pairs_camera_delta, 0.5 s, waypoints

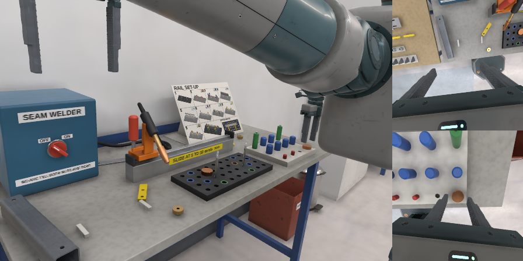R 522 40 1302, -6 96 28, 82 -11 56, 56. L -214 -118 507, -6 96 28, 71 -16 69, 128. Base. Camera 444, 6 -96 -28

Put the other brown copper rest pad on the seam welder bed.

R: position x=-3 y=+31 z=+10 rotation rx=-0.1 ry=+0.0 rz=+0.0 | L: position x=+0 y=+0 z=+0 rotation rx=+0.1 ry=+0.0 rz=-0.1 | base forward=+0 left=+0 turn_left=+0.0
